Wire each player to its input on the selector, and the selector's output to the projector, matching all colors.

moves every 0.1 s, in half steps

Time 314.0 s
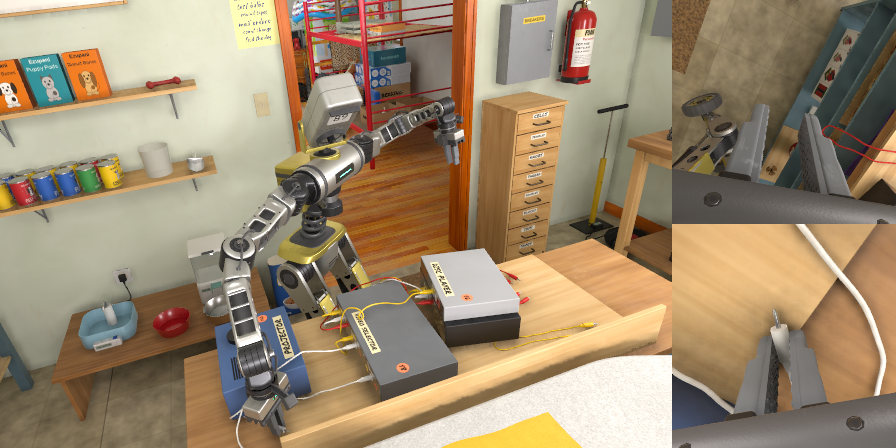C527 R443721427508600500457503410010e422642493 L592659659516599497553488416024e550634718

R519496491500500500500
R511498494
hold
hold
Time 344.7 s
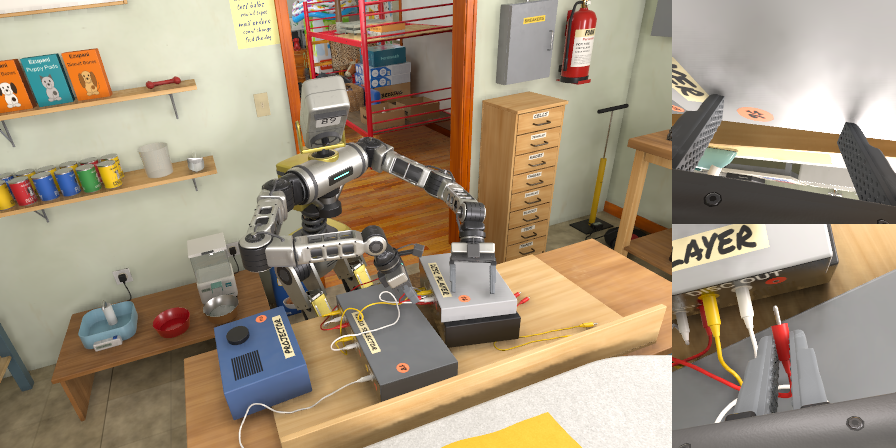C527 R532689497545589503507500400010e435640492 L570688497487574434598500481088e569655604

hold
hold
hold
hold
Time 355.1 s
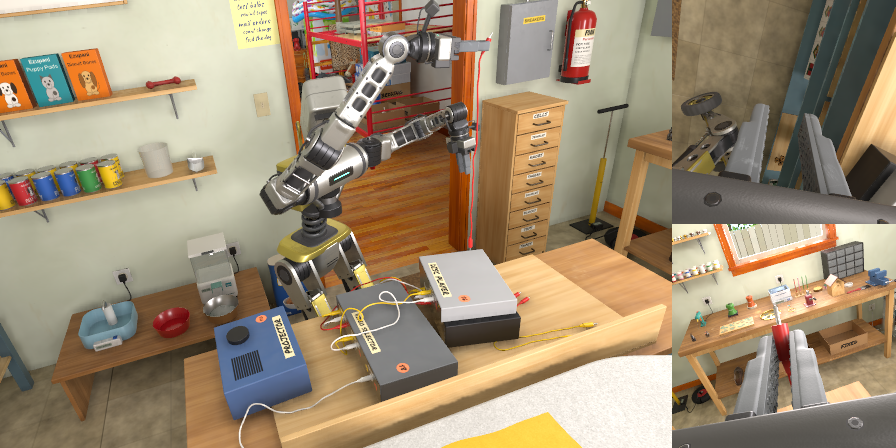C527 R581538533599509512512500401010e481589527 L597659634515599493536488407024e567634700

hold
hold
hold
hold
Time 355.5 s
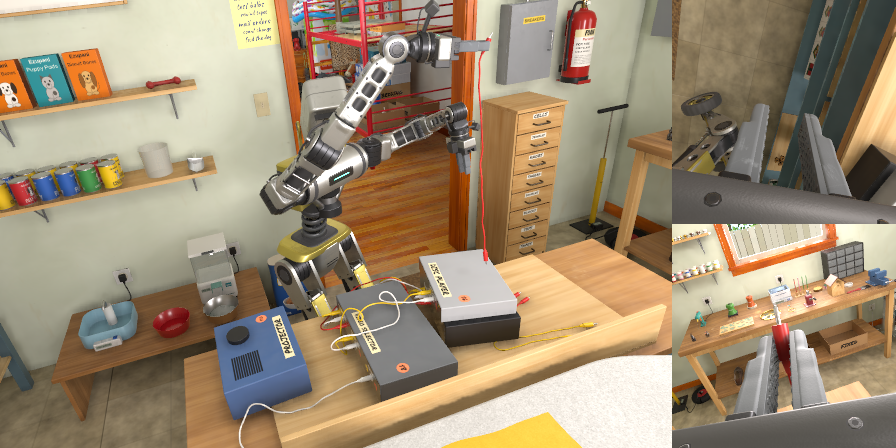C527 R581538533599509512512500401010e481589527 L597659634515599493536488407024e567634700

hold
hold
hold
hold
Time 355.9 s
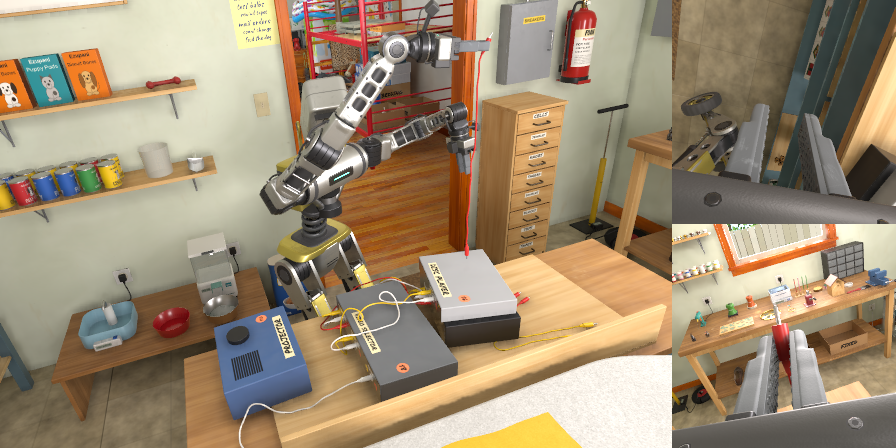C527 R581538533599509512512500401010e481589527 L597659634515599493536488407024e567634700

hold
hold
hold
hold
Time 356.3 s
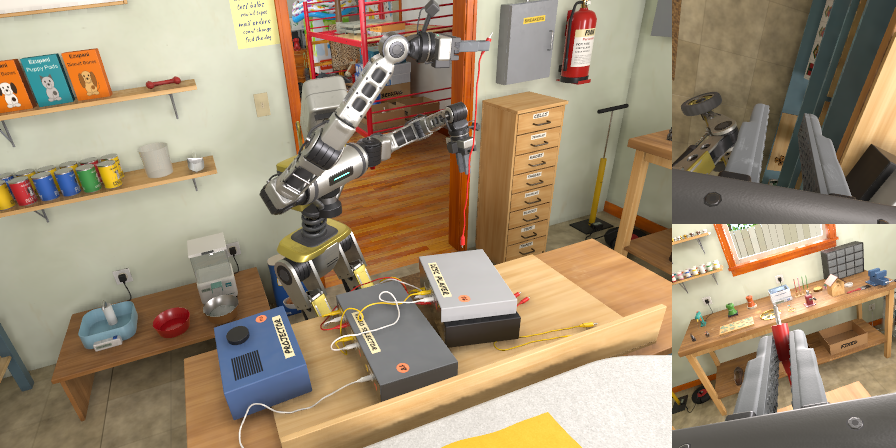C527 R581538533599509512512500401010e481589527 L597659634515599493536488407024e567634700

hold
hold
R488520491
R476542482
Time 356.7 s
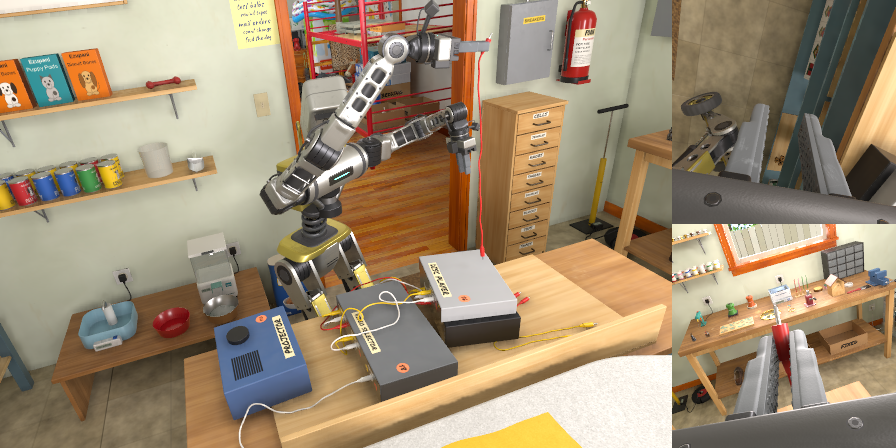C527 R580540532599509512512500401010e480590524 L597659634515599493536488407024e567634700

R466558471500498502500
R462566472499496504500
R451576472499496506500
R439582471500496508500
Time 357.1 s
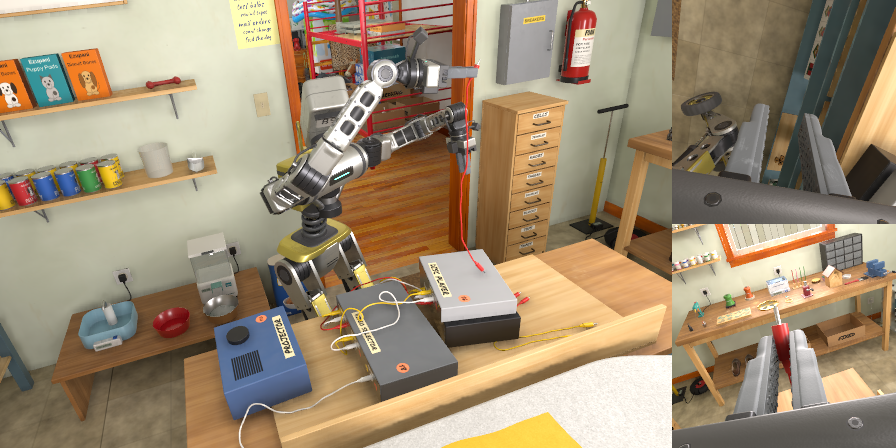C527 R572553526599511513513499401010e470601509 L597659634515599493536488407024e567634700

R425588469499496512500 L500500500
R415592469498494516500
R411596468498494518500
R411596468498494518500
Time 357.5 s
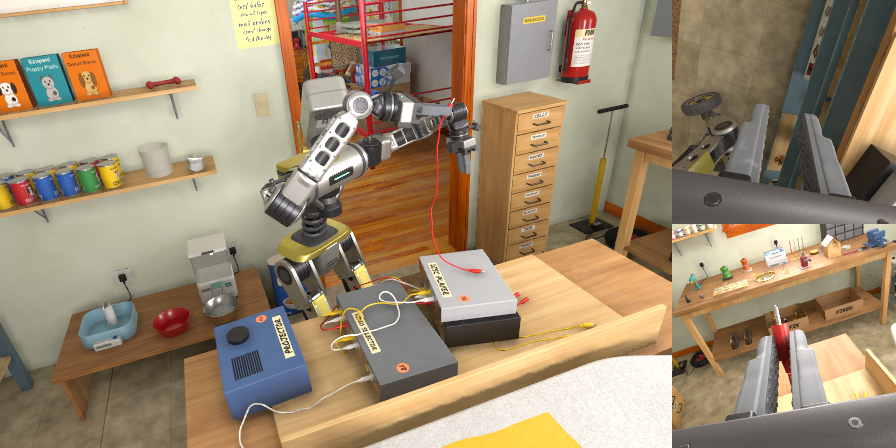C527 R557570520597519515516500401010e453614497 L597659634515599493536488407024e567634700

R411598468496494516500
R409596467496494516500
R409598467498494518500
R411598468497494520500
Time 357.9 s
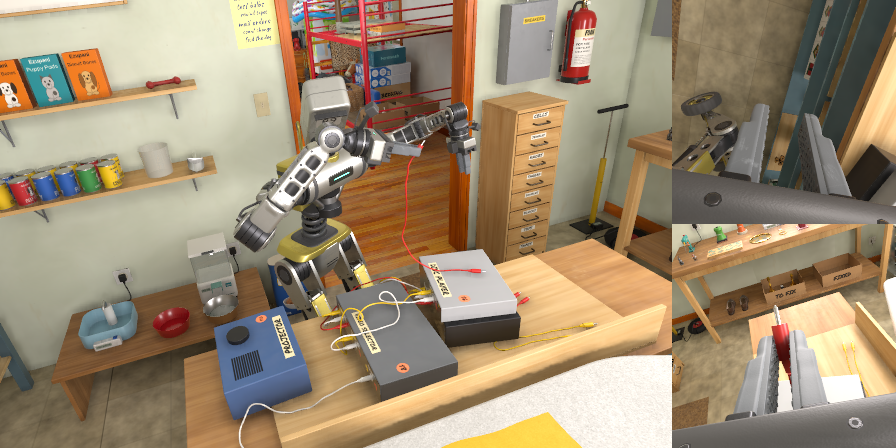C527 R535594512593532518519500402010e433626493 L597659634515599493536488407024e567634700

R412598466495494519500
R414600464495494521500
R416602463494496523500
R416604463494496525500
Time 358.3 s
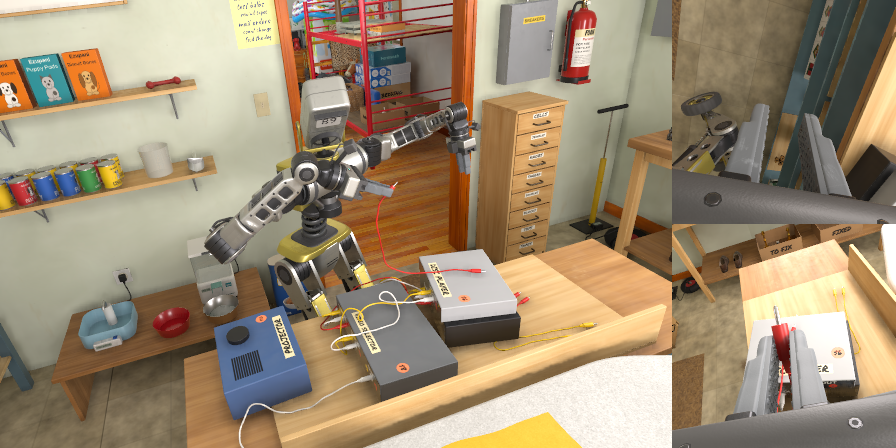C527 R517615504586546520523500403010e413634497 L597659634515599493536488407024e567634700

R418606463493494527500
R419608461493494529500
R421610460493494529500
R424608458493496529500
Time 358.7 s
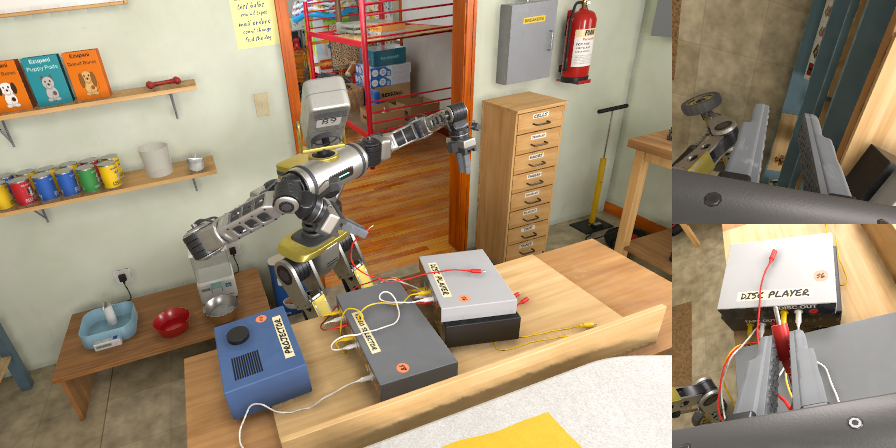C527 R500638496575563520527500404010e397635505 L597659634515599493536488407024e567634700

R432606457493496529500
R444602453491498529500
R455596450491498527500
R462590447492500525500
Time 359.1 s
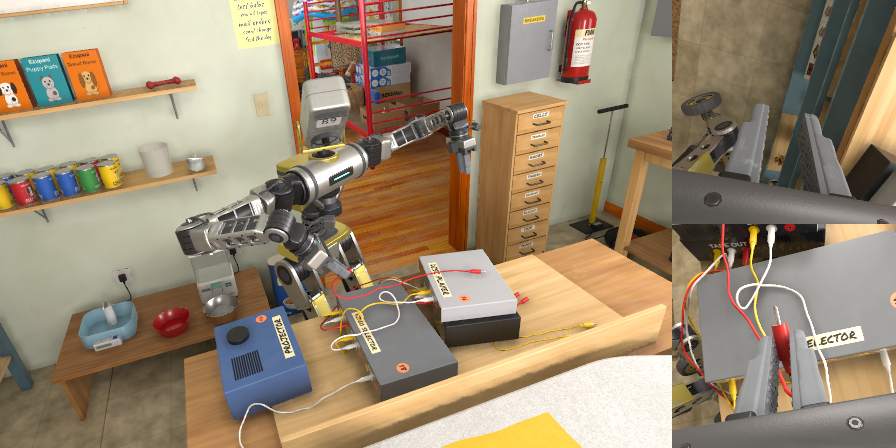C527 R487660486560578518529500404010e392634509 L597659634515599493536488407024e567634700

R468590447494500523500
R474588446492500523500
R479574453493500519500
R484554465495500513500
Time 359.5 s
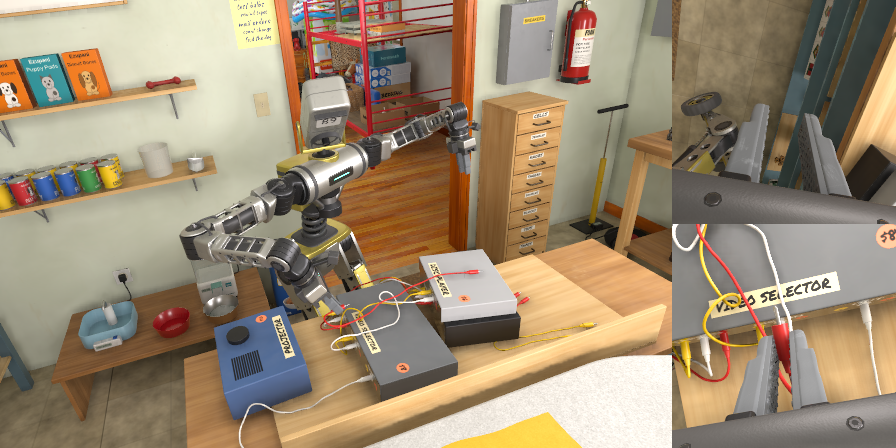C527 R481678476547587514529500404010e395637506 L597659634515599493536488407024e567634700

R490528481498500508500
R498510493
hold
hold
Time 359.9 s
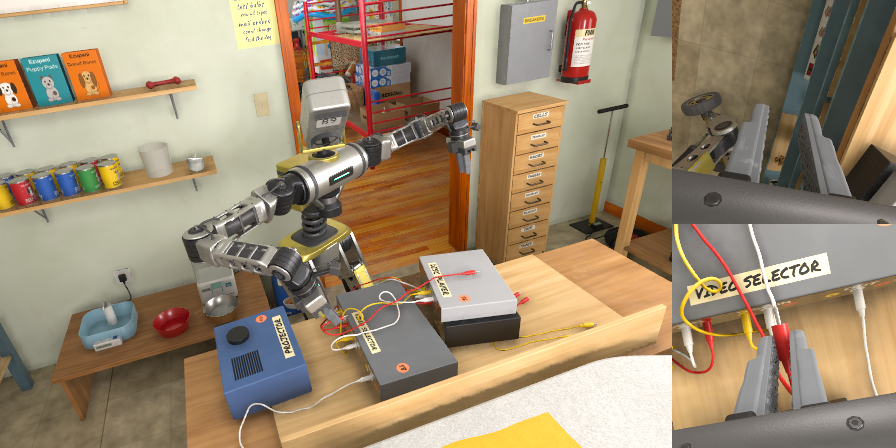C527 R480682473543589514529500404010e396638505 L597659634515599493536488407024e567634700

hold
hold
R500498502
hold
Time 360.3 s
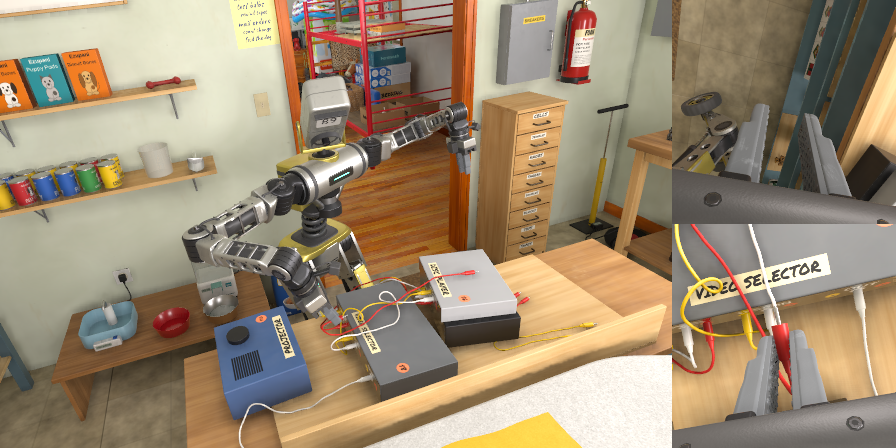C527 R480682473544589514529500404010e396638505 L597659634515599493536488407024e567634700

R502498500
hold
hold
hold
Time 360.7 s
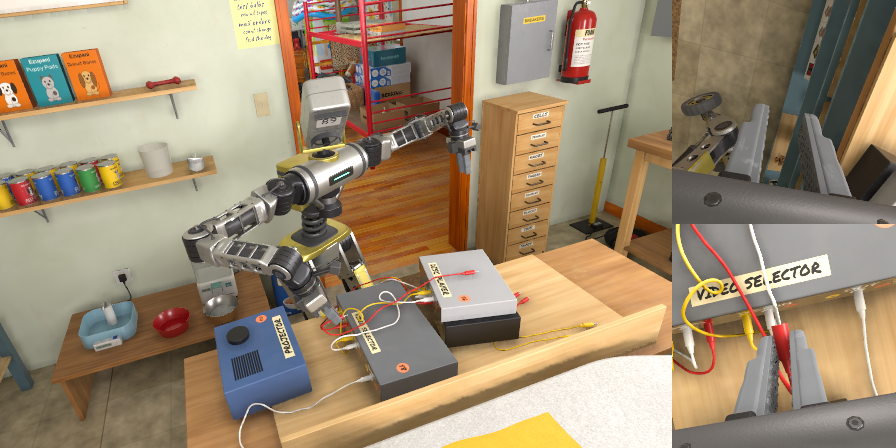C527 R480682473544589514529500404010e396638505 L597659634515599493536488407024e567634700

R501520496 L488506483499496504500
R502542492 L470512462498490508500
R502558492500502500500 L450520434497484514500
R501564494 L437526414494478517500
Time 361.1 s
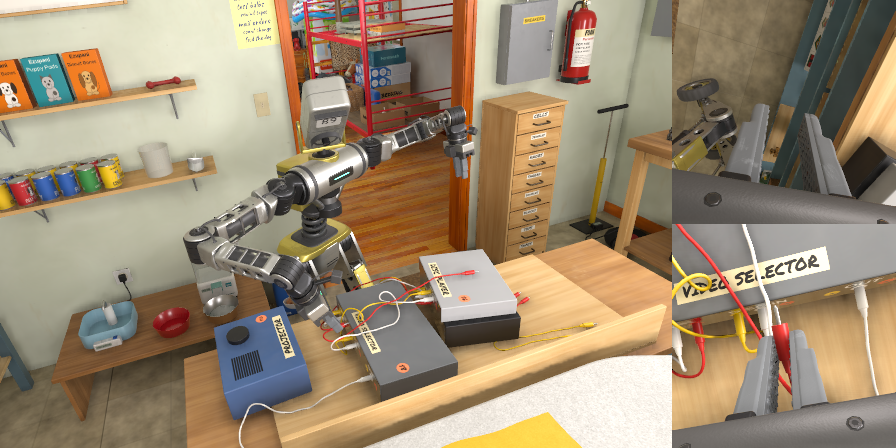C527 R481689472544589514529500404010e397639505 L591661626511599492543488410024e572635695

R501562496 L429530402493476519500
R500560500 L429530396491476518500
R500552502 L432528392491476518500e542510414
R500544502 L437524390489478518500
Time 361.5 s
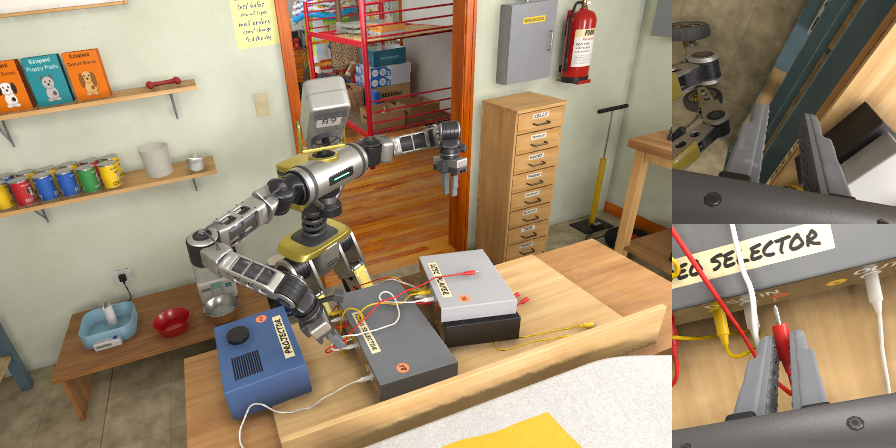C527 R481702472544589513528500404010e398641505 L576667605499599488559491420024e581639678

R500526500 L442522387489478518500
L444522383490478516500
L444522383488478516500
L444522383486478515500
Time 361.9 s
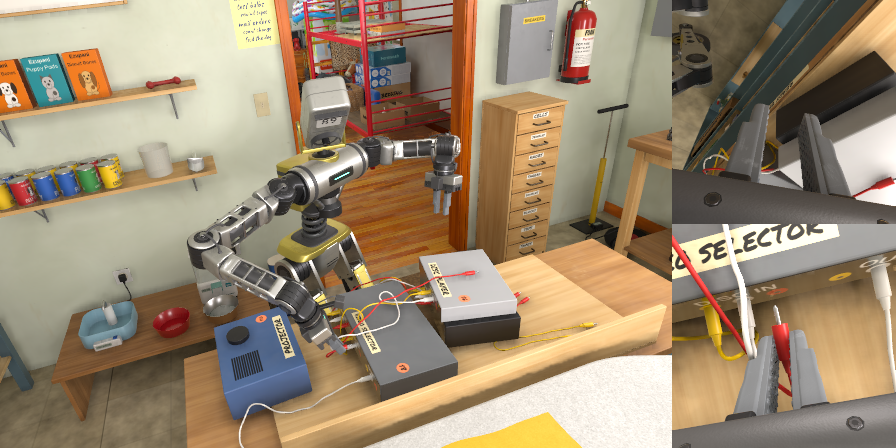C527 R481705472544589513528500404010e398642504 L564672580489597480572493431024e587642657

L447520382486478513500
L449520382486478513500
L449520382486478513500
L449520382485480513500
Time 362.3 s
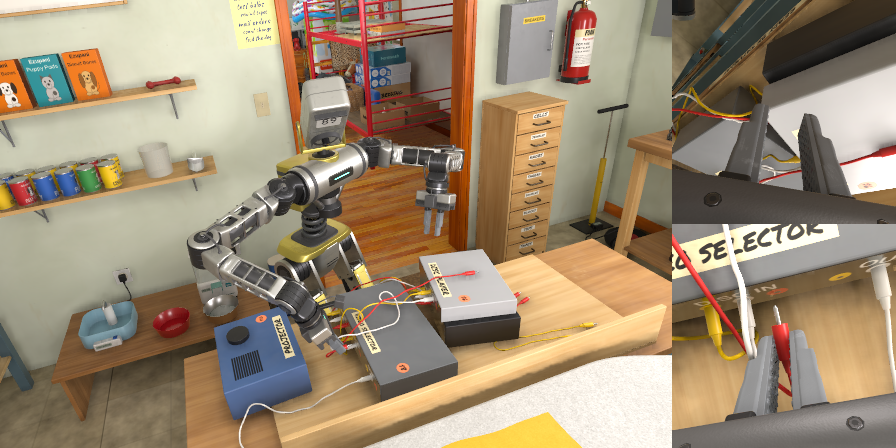C527 R481705472544589513528500404010e398642504 L552677555484594469582496443024e585647636

L449520380485480511500
L451520381483478510500
L453522381483478510500
L456522380483480510540
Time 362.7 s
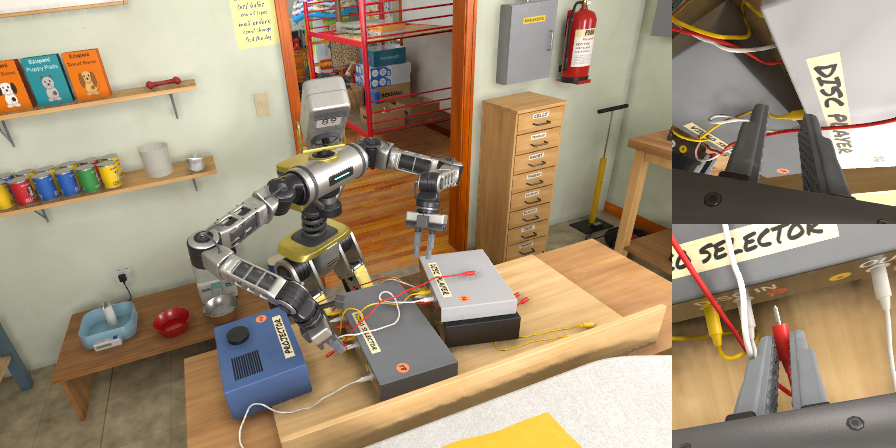C527 R481705472544589513528500404010e398642504 L541681530482588457590498457024e578652618

L460526379484482508540
L464528378484482506540
L468528379484482504531
L471528377484482504500
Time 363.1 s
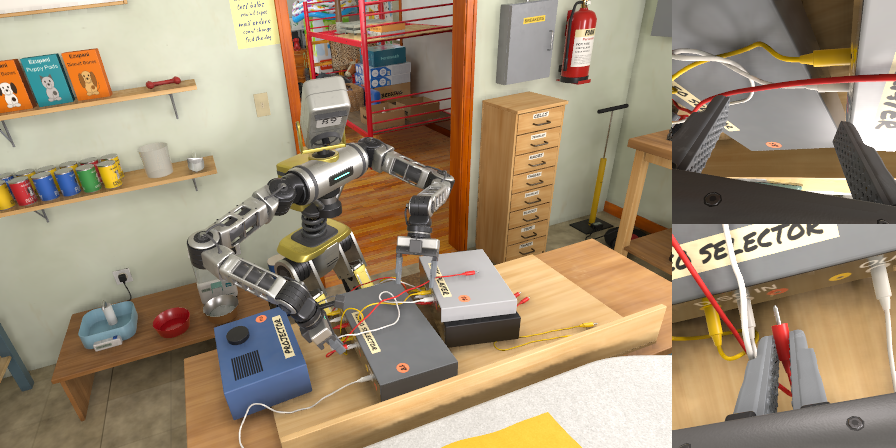C527 R481705472544589513528500404010e398642504 L532687504483582446595499469088e566655601

L472528380484482504500
L475532391484484504500
L484542422489488501500
L495550455494492501500
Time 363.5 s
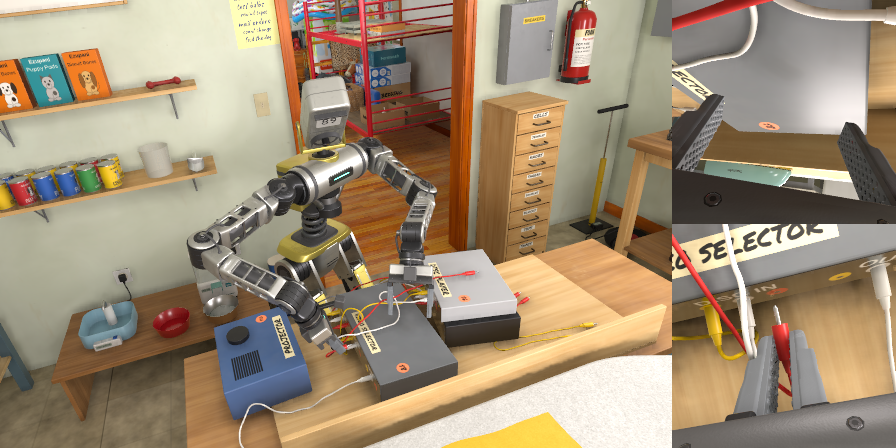C527 R481705472544589513528500404010e398642504 L526694483486577437598501479088e549656587

R500500500 L502548482
L507542496
L504532499
L502526500
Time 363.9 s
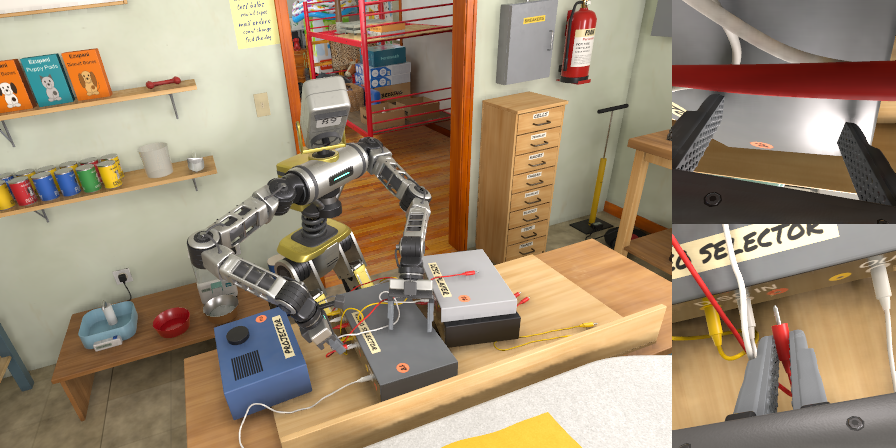C527 R481705472544589513528500404010e398642504 L526701480487575435598500481088e545659587

L502524500
hold
hold
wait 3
R501502496
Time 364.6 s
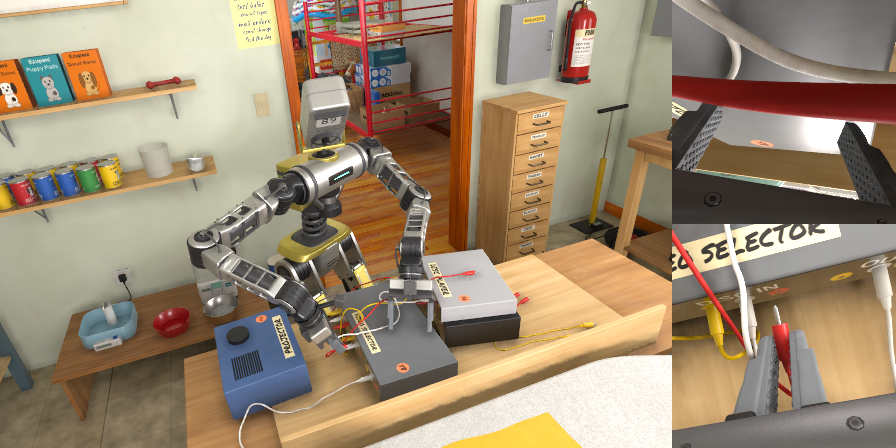C527 R481705472544589513528500404010e398642504 L526701480487574434598500481088e546660587

R501504494
hold
hold
hold
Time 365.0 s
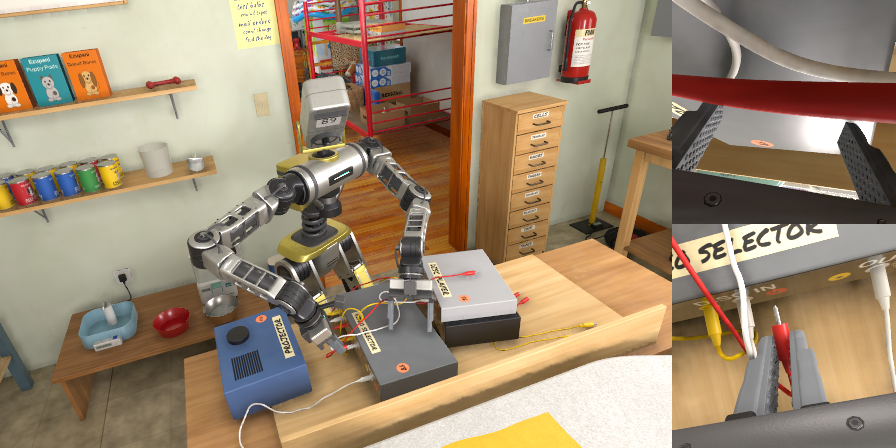C527 R481705472544589513528500404010e398642504 L526701480487574434598500481088e546660587

R504516499496500509500
R508532500494500517500
R512540501496500517500
R512538501497500514500
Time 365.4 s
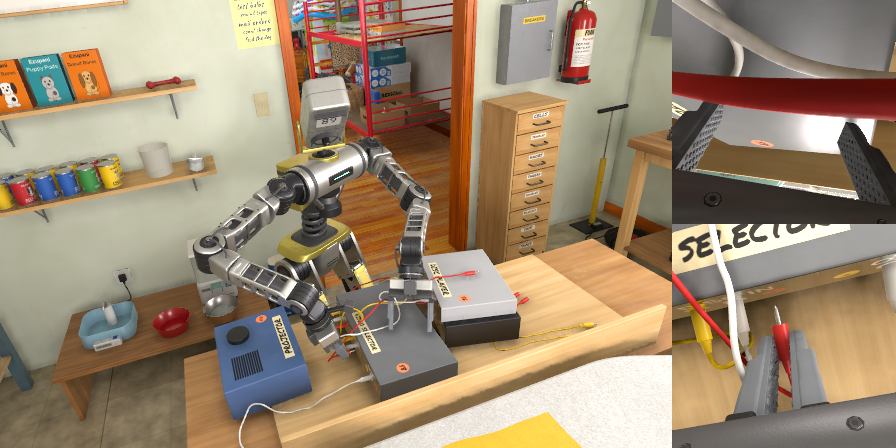C527 R482711472534593510528500404010e402645502 L526701480487574434598500481088e546660587

R514524501
R516512502
R516504502
R514502501
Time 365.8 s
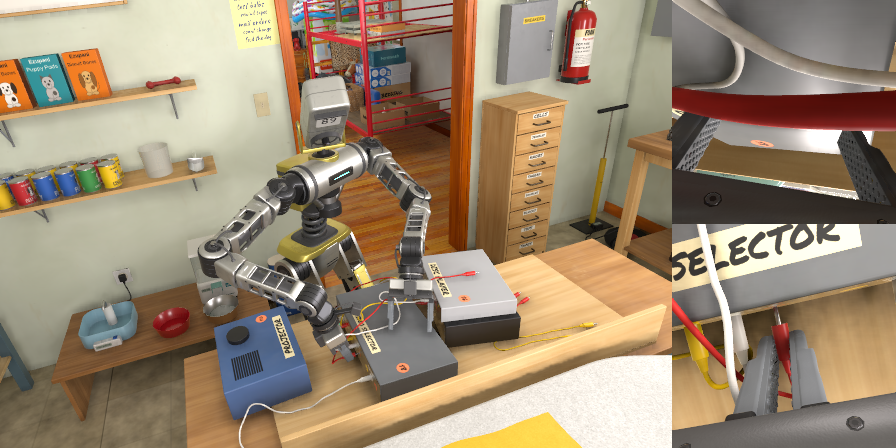C527 R485713473533594509528499404010e405647501 L526701480487574434598500481088e546660587

R510502500
hold
R504502499
hold
R506502499
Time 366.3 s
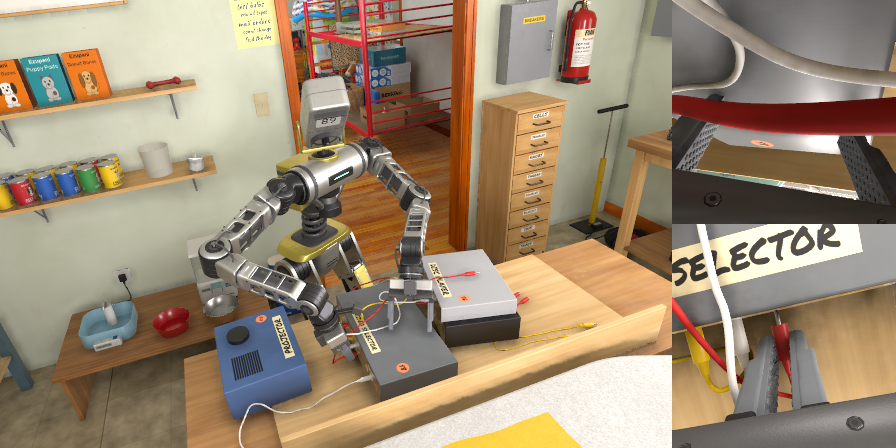C527 R486713473532594509528499404010e405647501 L526701480487574435598500481088e546660587

R512502501
R520502503 L500526500
R526502504 L498526500
R528502505 L494528501
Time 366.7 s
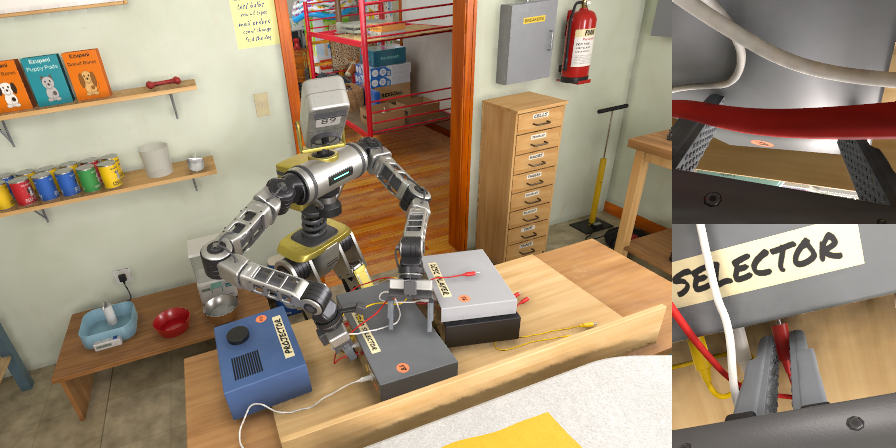C527 R487713474531595509528500404010e407648500 L526701480487574434598500481088e546660587

R533502508 L490530500
R537504509 L487532501
R535504507 L485532501
hold
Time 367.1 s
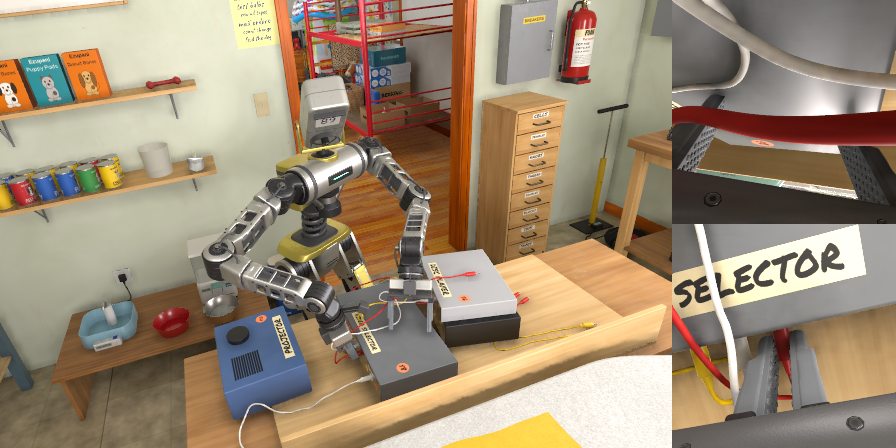C527 R488713474530595509528500404010e408649500 L526701480487574434598500481087e546660587

hold
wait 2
R530504505502498492500
R528504505 L485534501
R528504505503498488500
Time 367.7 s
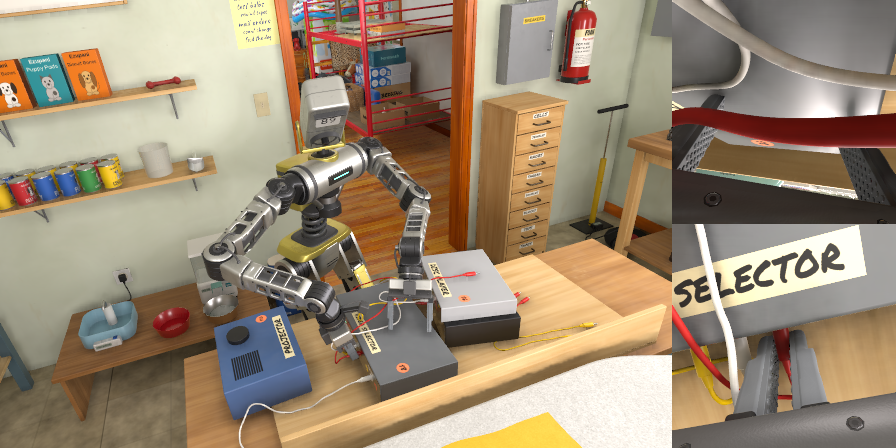C527 R488713474530595509528500404010e408649500 L526701480487574434598500481087e546660587

R528506505504498484500
R528506505504498484500
hold
R528504505501498496500
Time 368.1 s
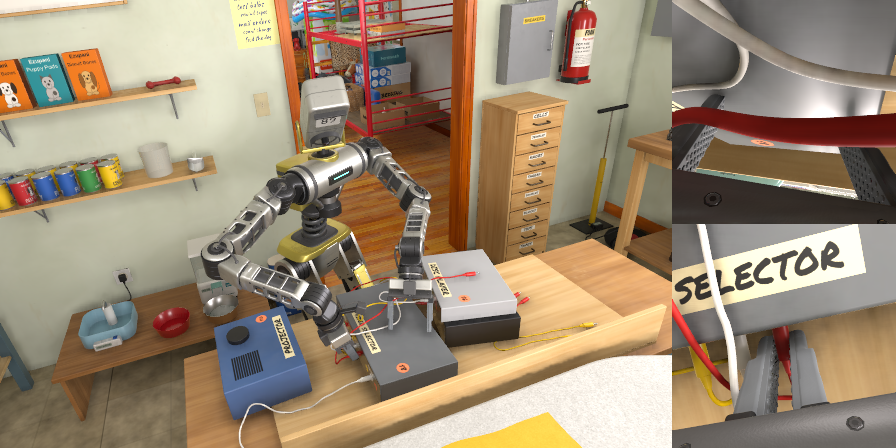C527 R488713474533594510529500404010e407648500 L526701480487574434598500481087e546660587

R528502505500498502500
R528502505499500504500
R526500504497500503500
R526500504498498501500
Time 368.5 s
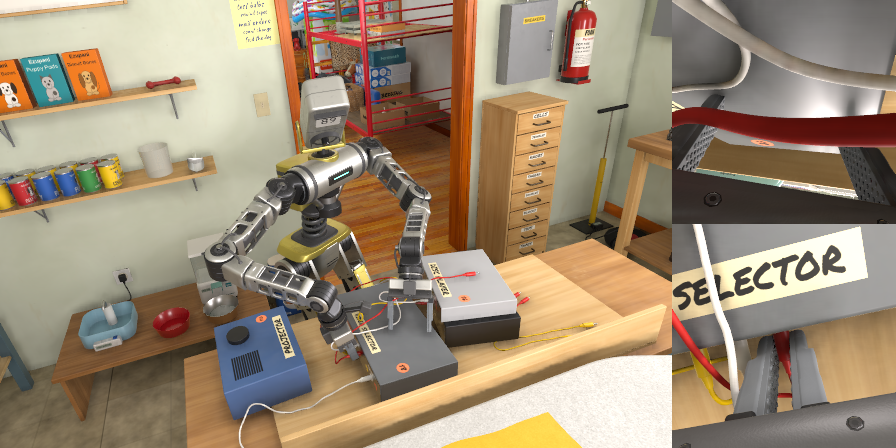C527 R488713474526596508529500404010e409649499 L526701480487574434598500481087e546660587

hold
R526500504502498492500
R526502504503500486500
R526502504504500484500
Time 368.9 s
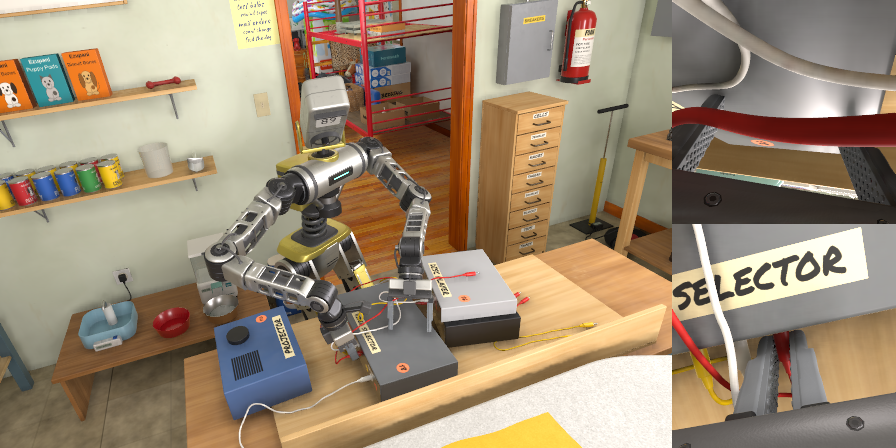C527 R488713474528596508529500404010e409649499 L526701480487574434598500481087e546660587

R528502505
R532502506503498488500
R537502507
hold
hold
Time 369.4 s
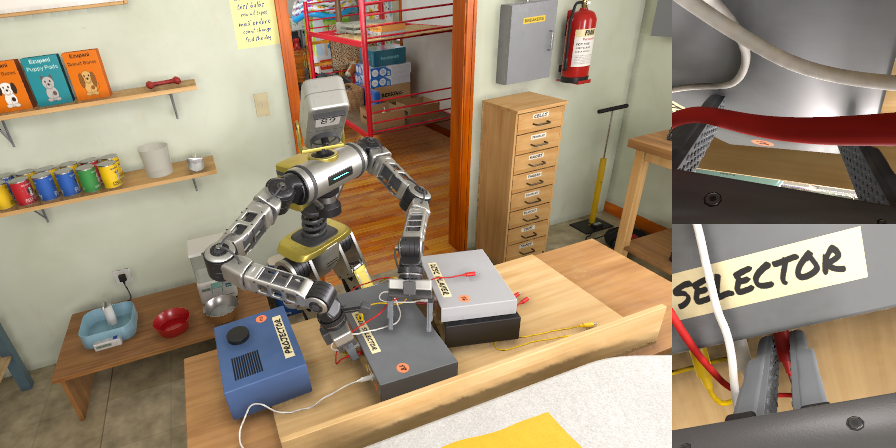C527 R488713474528596509529500404010e409649499 L526701480487574434598500481087e546660587

R528502505 L487534501
R516502502 L491534502
R507502498502498490500 L497534503
R499502496 L503534505
